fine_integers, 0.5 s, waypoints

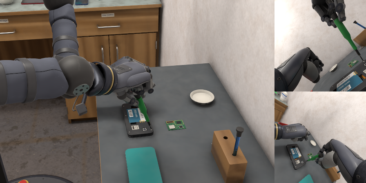R 463 -186 1015, 30 26 -92, 58 71 40, 2, tips 17 35 124, 17 59 125, 6 45 63, -10 43 56, -22 42 50. L 485 -37 959, 84 25 -49, -51 3 -86, 0, tips 21 -44 80, 18 -48 125, 6 -43 74, -10 -40 67, -22 -39 60. Base. Camera 509 -868 1489, -6 83 -56, 100 7 -1
46304,-18623,101495,9949,27195,5306,231,1723,3463,12421,1743,5884,12524,639,4504,6294,-1027,4300,5585,-2207,4213,5040,48517,-3735,95850,-16081,14339,-6662,0,2092,-4434,8035,1762,-4791,12461,605,-4336,7432,-1008,-3985,6659,-2232,-3868,5992,0,0,0

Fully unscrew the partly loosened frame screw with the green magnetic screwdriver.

47359,-18024,101524,9948,27194,5302,0,1977,5653,11539,1985,3650,11528,635,4512,6297,-1062,4237,5562,-2168,4216,5036,48517,-3730,95852,-16081,14339,-6662,0,2097,-4401,7983,1723,-4765,12435,602,-4318,7481,-1006,-3985,6650,-2205,-3891,6005,22,-2,-2
